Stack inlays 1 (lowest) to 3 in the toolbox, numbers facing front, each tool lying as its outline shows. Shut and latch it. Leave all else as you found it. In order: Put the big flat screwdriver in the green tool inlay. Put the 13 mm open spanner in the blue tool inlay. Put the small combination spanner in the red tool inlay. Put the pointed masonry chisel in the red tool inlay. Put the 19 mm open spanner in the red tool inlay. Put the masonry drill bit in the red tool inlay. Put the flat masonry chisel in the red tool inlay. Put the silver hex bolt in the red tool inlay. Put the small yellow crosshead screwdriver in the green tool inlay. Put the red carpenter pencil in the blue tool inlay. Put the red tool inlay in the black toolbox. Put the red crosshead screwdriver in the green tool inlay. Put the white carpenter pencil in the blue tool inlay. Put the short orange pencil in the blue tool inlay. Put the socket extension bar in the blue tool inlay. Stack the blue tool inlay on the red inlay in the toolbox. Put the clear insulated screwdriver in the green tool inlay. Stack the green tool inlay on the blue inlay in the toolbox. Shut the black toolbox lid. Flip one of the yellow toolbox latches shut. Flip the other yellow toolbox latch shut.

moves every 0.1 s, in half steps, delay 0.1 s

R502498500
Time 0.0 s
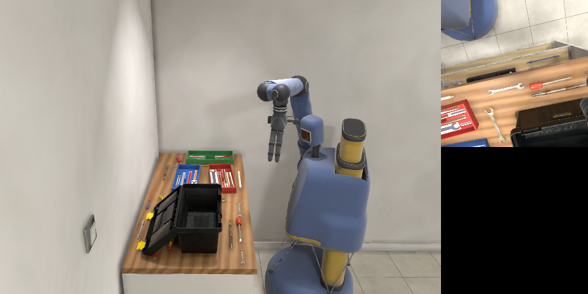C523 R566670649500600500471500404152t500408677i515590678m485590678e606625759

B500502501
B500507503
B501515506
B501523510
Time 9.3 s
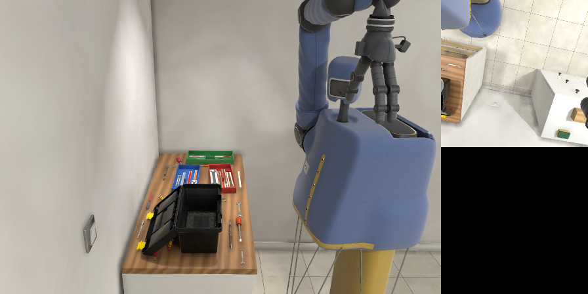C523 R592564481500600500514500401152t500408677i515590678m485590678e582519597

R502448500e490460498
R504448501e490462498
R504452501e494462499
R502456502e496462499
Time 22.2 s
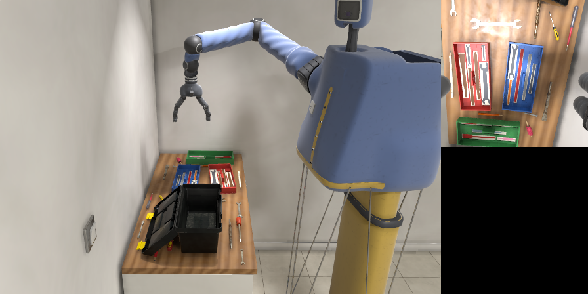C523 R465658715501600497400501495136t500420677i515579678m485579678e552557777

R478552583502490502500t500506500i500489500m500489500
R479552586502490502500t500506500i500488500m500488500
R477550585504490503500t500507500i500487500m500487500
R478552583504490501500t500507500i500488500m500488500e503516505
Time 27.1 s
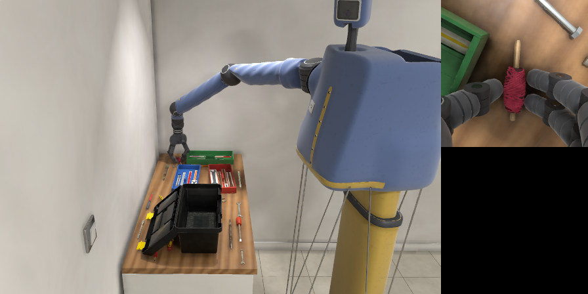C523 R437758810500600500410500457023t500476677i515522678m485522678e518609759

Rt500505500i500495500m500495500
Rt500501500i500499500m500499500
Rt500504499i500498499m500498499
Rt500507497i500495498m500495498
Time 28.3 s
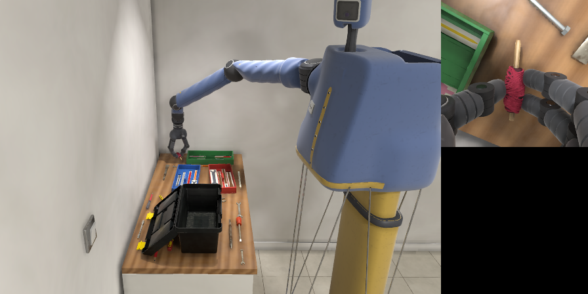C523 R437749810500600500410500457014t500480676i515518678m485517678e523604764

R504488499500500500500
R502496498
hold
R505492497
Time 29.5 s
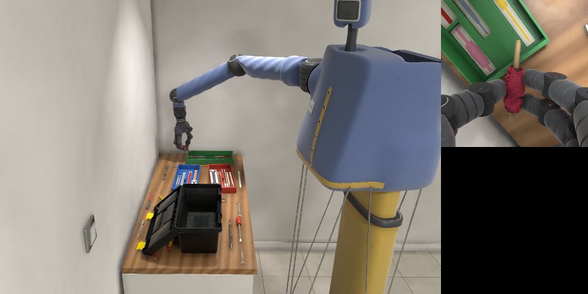C523 R449739817511598515443518420014t500480676i515518678m485517678e530598769

R549496521518446491500
R547496520519448493500e550498527
R548504518519448495500e556508530
R544514518519452497500e551506525
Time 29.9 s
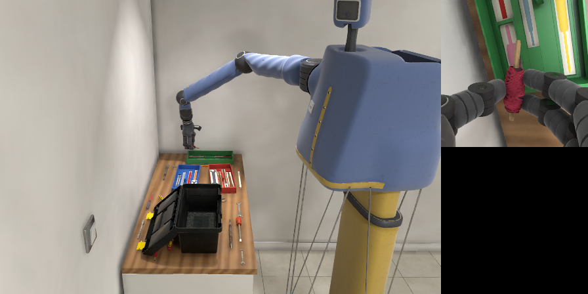C523 R459739822508594532482533407014t500480676i515518678m485517678e543595776

R531524511512468498500e525508510
R517530505506484499500e500516498
R506520499502492500500
hold
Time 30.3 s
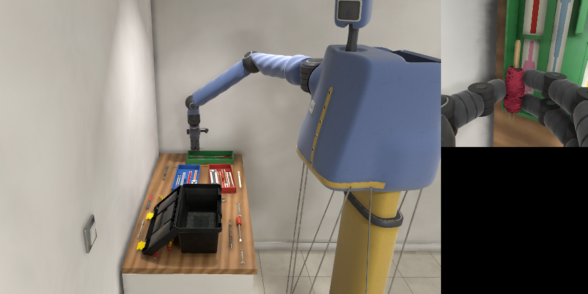C523 R464746825502591541503540409014t500480676i515518678m485517678e547597778

R503494496
hold
hold
hold
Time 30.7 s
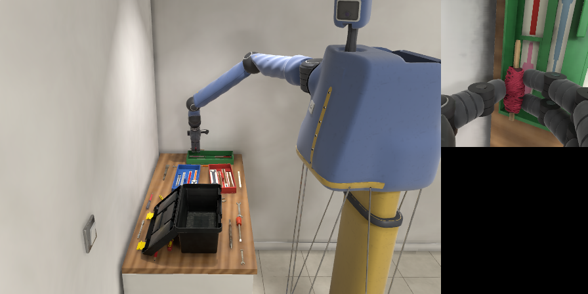C523 R464746825501591540503540409014t500480676i515518678m485517678e548597779

R498508502502502502500
R496520501
R500522500
R502518498
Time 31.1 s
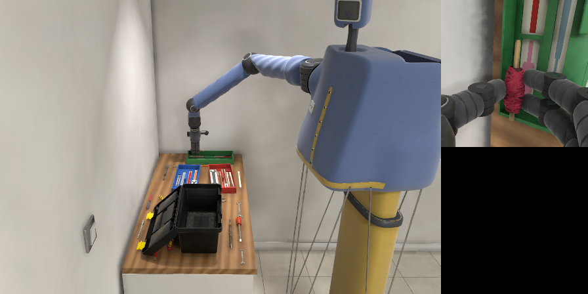C523 R463749825501591541502541409014t500480676i515518678m485517678e545599777

R504508499
hold
hold
hold
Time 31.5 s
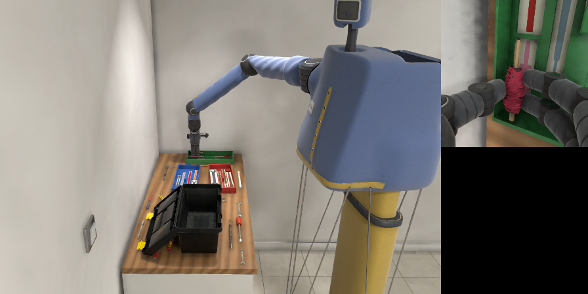C523 R464752825501591541502541409014t500480676i515518678m485517678e545600777

Rt500508498m500494498
Rt500505499i500496499m500496499
Rt500502500i500499500m500499500
Rt500499500i500501500m500501500
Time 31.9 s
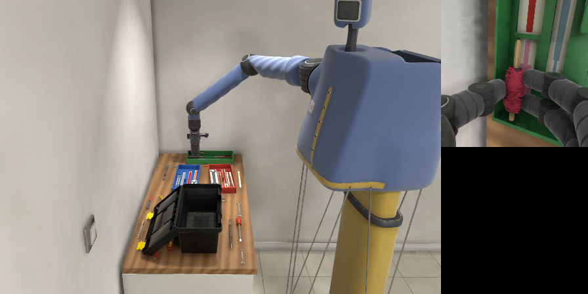C523 R464752825500591541502541409015t500480677i515518678m485518678e545600777

Rt500498500i500502500m500502500
R502496498t500497499i500503499m500503499
Rt500496499i500503499m500503499
Ri500503500m500503500
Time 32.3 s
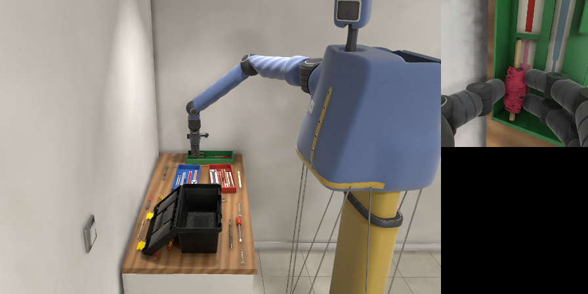C523 R464752825500591541502541409021t500477676i515521678m485521678e545600777

Rt500498500i500503500m500503500
hold
Ri500501500
hold
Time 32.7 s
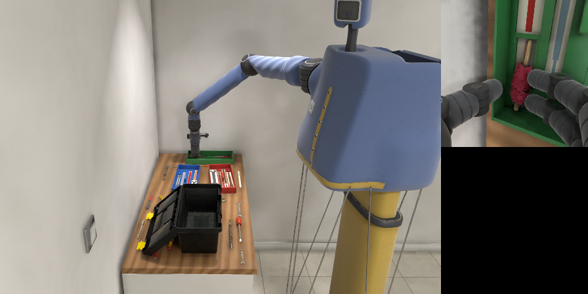C523 R464752825500591541502541409026t500475676i515524678m485523678e545600777

hold
hold
R502476498
R502456498t500495500i500505500m500505500
R504442499t500493500i500507500m500507500
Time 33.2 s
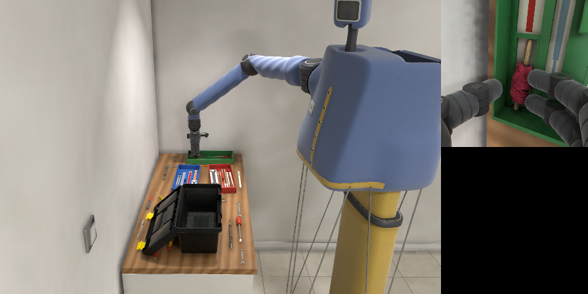C523 R463749825500591541502541409026t500475676i515524678m485524678e547598778

R502434498
R502444498
R500458498
R502478500
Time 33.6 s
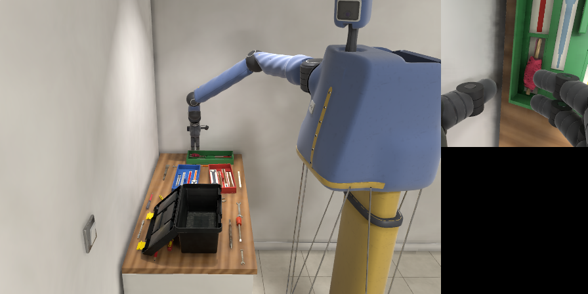C523 R464737825500591541502541409039t500468676i515530678m485530678e553594781

hold
R502496498
hold
hold
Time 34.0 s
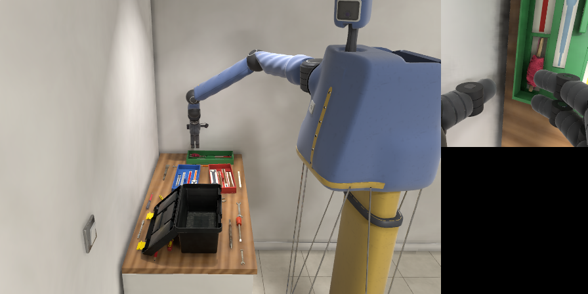C523 R463735825500591541502541409040t500468676i515531678m485531678e553594781

hold
hold
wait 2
R518478489500498500500t500501500i500499500m500499500
R534464477498496500500t500508498i500494499m500494499
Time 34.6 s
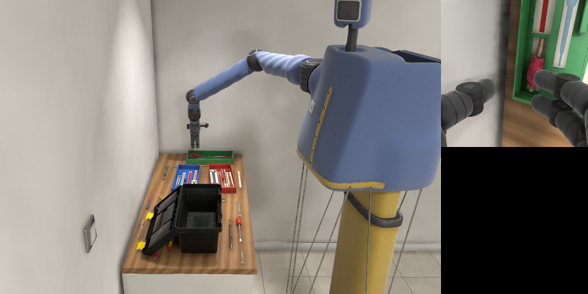C523 R464735825500591541502541409040t500468676i515531678m485531678e556594782

R549466451494490501500t500501500i500499500m500499500
R559476427490482500500t500509498i500493498m500493498
R563486413488478498500t500498501i500501500m500501500
R560494407486478498500t500504499i500496499m500496499
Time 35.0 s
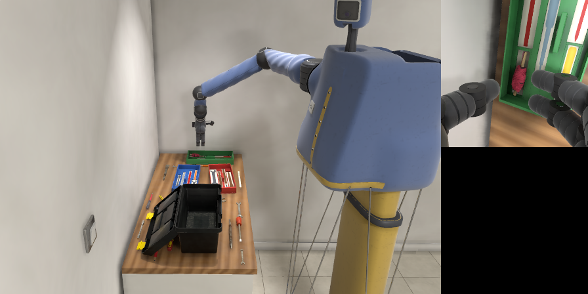C523 R473729815497593537510537408032t500473675i515527677m485527677e569592786

R559498404486478498500t500496502i500502502m500502502
R558498406486478498500
R560498407487478496500i500502501m500502501e552500505
R560498407487478496500e546504504
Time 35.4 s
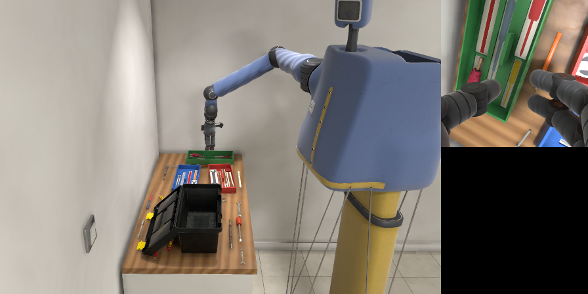C523 R488729792493596527528528408033t500472677i515527678m485527678e587591789

R558498406487478496500e540502503
R561498405487478494500e538500504
R559498404487478494500e532504501
R558498406487476494500
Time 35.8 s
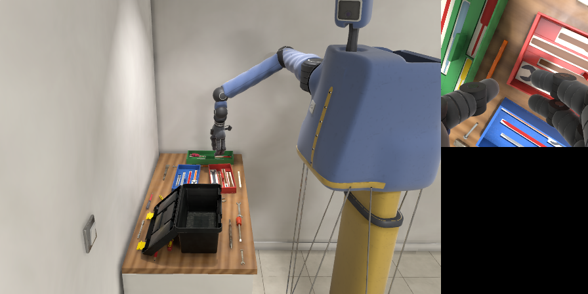C523 R501729772492598517544519412033t500471677i515527678m485527678e597591790

R557498404487476494500
R555498402489478492500
R551498401491476492500
R548500399491476492500e492504501
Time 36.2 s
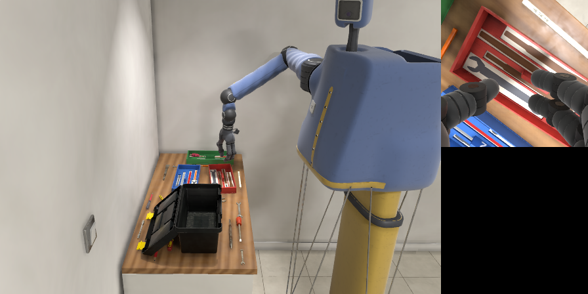C523 R513729750494599509560510421033t500471677i515527678m485527678e599590790

R542500398491476494500
R536498395493474495500
R533498392493474493500
R527498391495476495500
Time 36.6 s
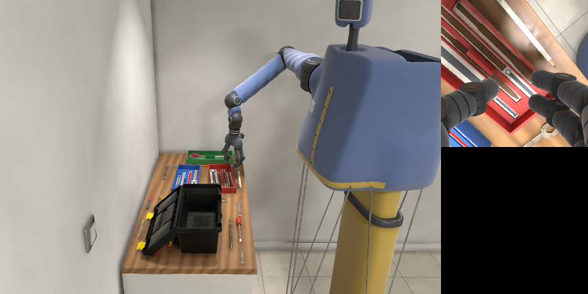C523 R522729727497600503575504434033t500471677i515527678m485527678e590591790

R520498392497474495500
R516496391497474495500
R513496389498474498500
R509498388498474500500
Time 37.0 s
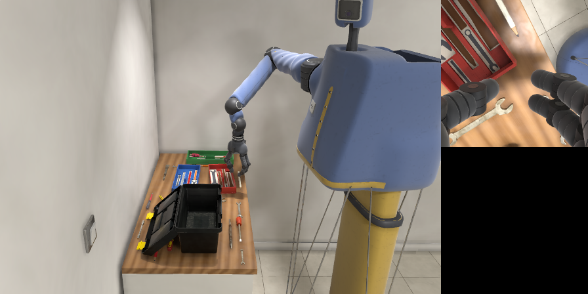C523 R525729704500600501586501450033t500471677i515527678m485527678e567593785

R507498390498474500500e379512459
R506496393498474498500
R504496395500476498500
R508498396500476500500e393544439
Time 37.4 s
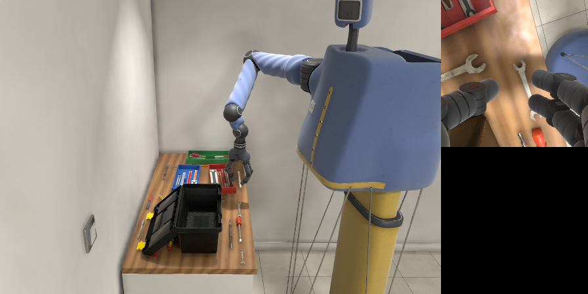C523 R526729680500600501595500468033t500471677i515527678m485527678e536597773

R505498397498476500500e405548435
R507498400498476500500
R504500403500478502500
R504508405500478502500
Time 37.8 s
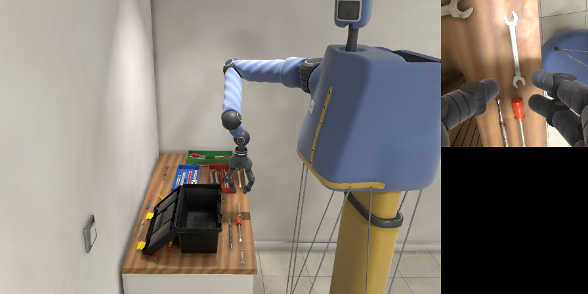C523 R527729657499600500599501486033t500471677i515527678m485527678e511607754

R505522410501480506500
R506548426501484516500e435562414
R507564446498488522500e468568436
R509558473499494520500e496560473
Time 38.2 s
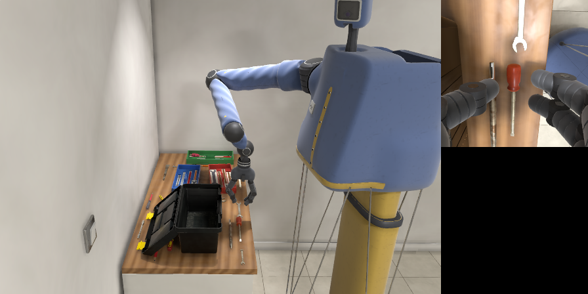C523 R527737639491600500600509500034t500471677i515527678m485527678e495620732

R507540495500498514500
R506518501499500508500
R502504500499500504500
hold
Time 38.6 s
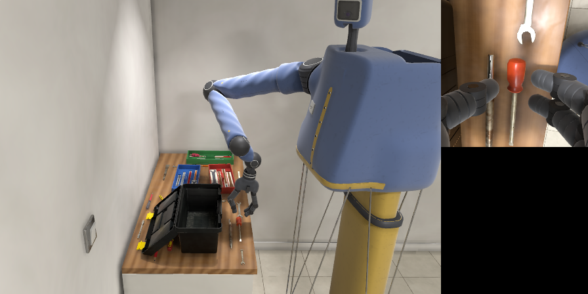C523 R527745638483599500599517502034t500471677i515527678m485527678e495626730

hold
hold
hold
R502498498
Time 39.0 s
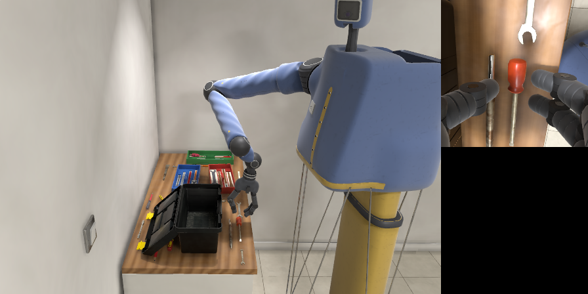C523 R527745638483598500598517502034t500471677i515527678m485527678e496626730

hold
R502498498
R502498498
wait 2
R501514496
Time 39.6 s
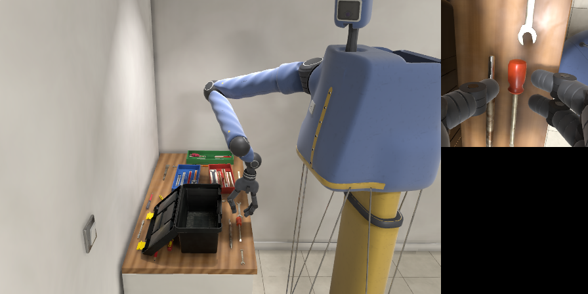C523 R527745638483598500598517502034t500471677i515527678m485527678e496626731

R499534496
R499542496
R501538496
R501530496
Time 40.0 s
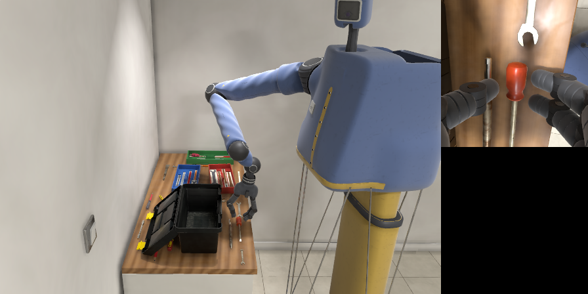C523 R526752637483598500598517502034t500471677i515527678m485527678e498630732

R503524496
R503514496
hold
hold
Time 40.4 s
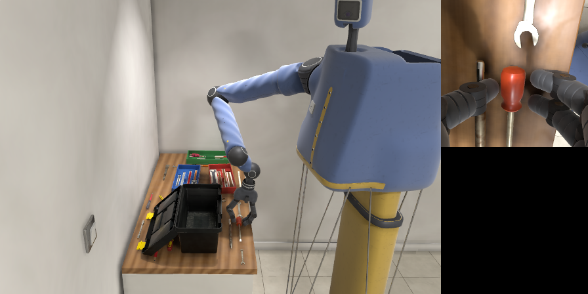C523 R526758637483599500598517502033t500471677i515526677m485527678e500634732

R500500498
R500498498i500502501m500502501
Rt500506500i500497501m500496501
hold
Rt500506500i500495500m500495500
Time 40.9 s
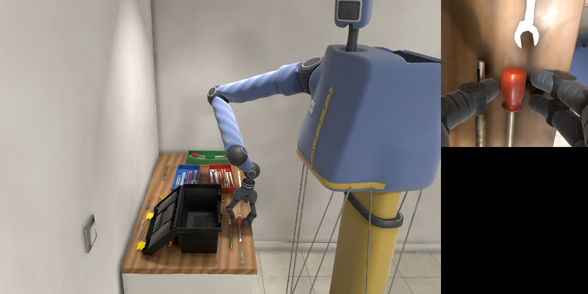C523 R526757637483599500599517502029t500474677i515526678m485525678e501634733

Rt500506500i500495500m500494500
Rt500500499i500499500m500494500
Rt500505498i500497499m500497499
Rt500516494i500489496m500490496
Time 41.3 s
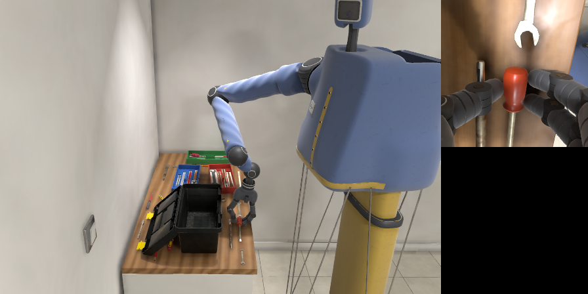C523 R526757637483599500598517502024t500476677i515524678m485522679e501634733

Rt500525489i500483493m500484493
R502494498t500527488i500480493m500481492
R504486499
R505472497e493478507
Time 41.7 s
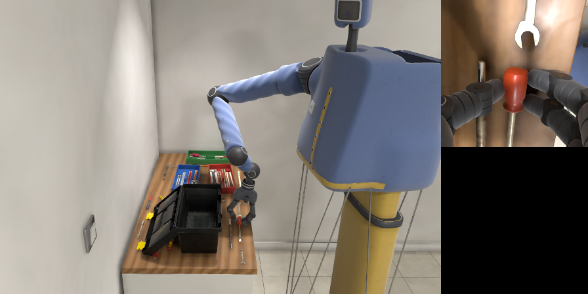C523 R526757637483598500598517502020t500479676i515523678m485521678e500633733

R503456496
R501450496
R502452498
R502464498
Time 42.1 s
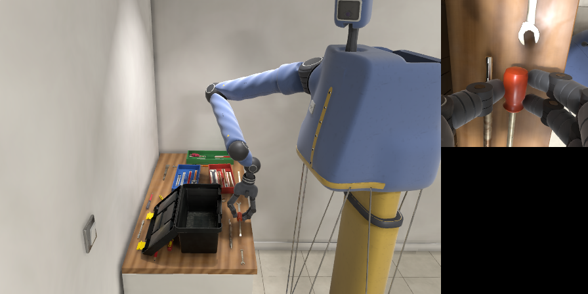C523 R526748637482598499598518502020t500479676i515523678m485521678e497627732

R502482498
hold
hold
R512488512500504500500
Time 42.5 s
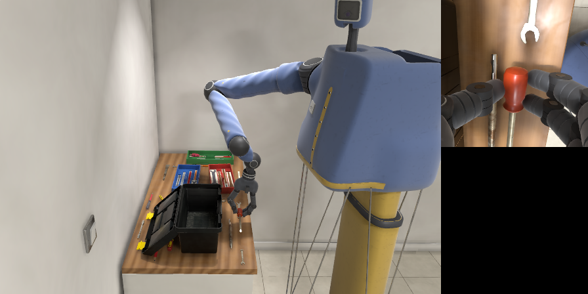C523 R526745637483598499598517502020t500479676i515523678m485521678e496626731

R521478532500508498500
R526480559501514496500
R527488582501520496500e583462607
R525494590499522496500e601450612
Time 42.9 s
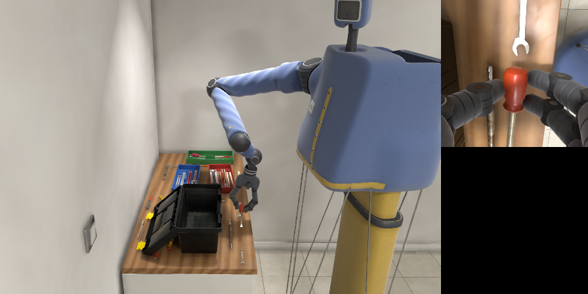C523 R530742647485599501599515494020t500479676i515523678m485521678e506621745

R524496585499520496500e609450612
R524496583499520496500
R522496585499520496500
R522496587499520496500
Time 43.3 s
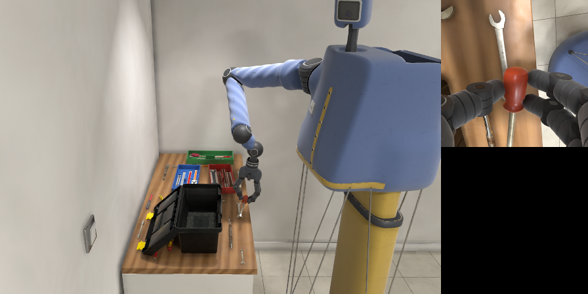C523 R535742667488599503597512478020t500479676i515523678m485521678e531611767

R523496589499522494500
R523496591499522496500
R523496591499522496500
R522498595499522496500
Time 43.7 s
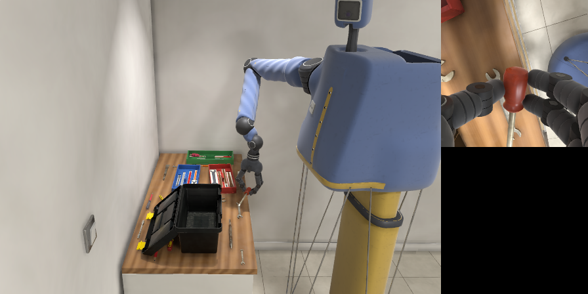C523 R540742688493600503592508462020t500479676i515523678m485521678e560601783

R520498597498522498500
R519496601498524498500
R515496602500524498500
R509496603502524500500e611460513
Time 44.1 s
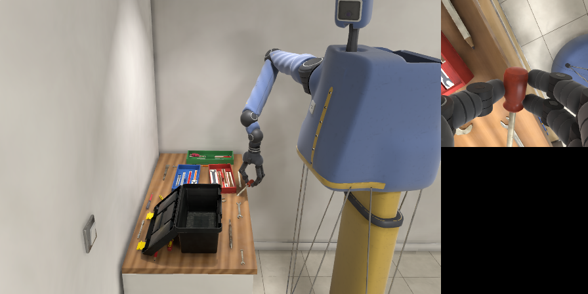C523 R545742711496600503584505446020t500479676i515523678m485521678e587590790

R503498602504524503500e598468509
R499498601506524503500e583476504
R497496603508524503500
R491496602510524504500
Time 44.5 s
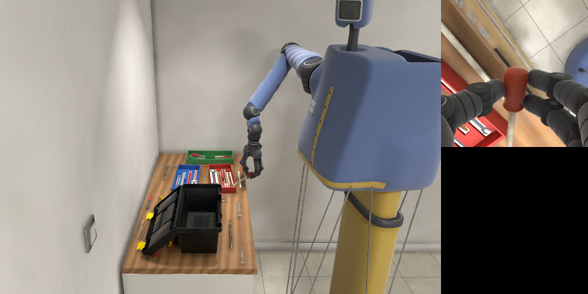C523 R545742731496600506574507433020t500479676i515523678m485521678e602585790

R485498601511524504500
R477498598513524506500e522496500
R474496595515524507500e512504502
R470496594517524505500e498506500
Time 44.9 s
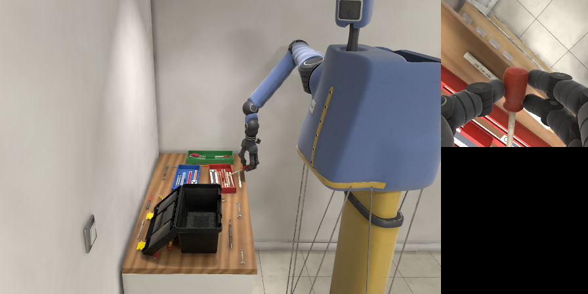C523 R542742754495599514560514421020t500479676i515523678m485521678e611582790

R466496596519524505500e481508503
R464498593519522505500e473510504
R462498593520522503500e463512504
R462498591520522501500e455516501
